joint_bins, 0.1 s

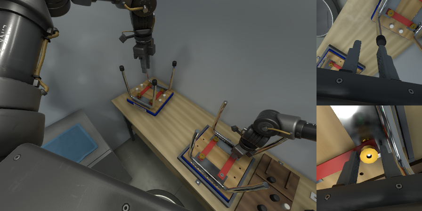R joints 80 34 -116 96 -64 -15 -78, 483 -293 73, 2 -9 -100, 77 -64 7, 36. L joints 123 21 -126 81 -72 34 -125, 601 249 410, 0 -1 -100, 100 -2 0, 29. Torso joints 821. Base. Camera 124 25 753, 61 21 -76, 32 -95 0

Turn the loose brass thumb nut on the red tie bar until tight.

134 125 117 129 135 133 92 84 128 128 128 128 128 128 128 68 127 128 128 128
